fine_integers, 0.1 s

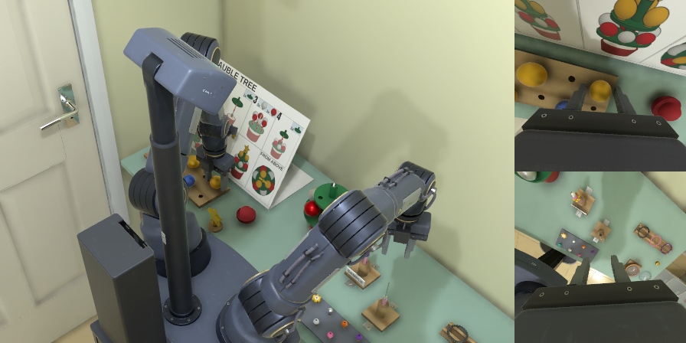R 395 -253 281, 0 0 -100, 60 -80 0, 40. L 360 375 36, 0 0 -100, 18 -98 0, 51. Base. Camera -499 -785 1497, 47 54 -70, 76 -65 2
39542,-25300,28115,-29784,-9856,2,3986,36000,37549,3606,-31275,-2852,-53,5133,0,0,0

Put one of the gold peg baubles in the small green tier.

39550,-25309,28105,-29783,-9856,0,3986,35986,37549,3632,-31275,-2854,-57,1133,12,-7,1
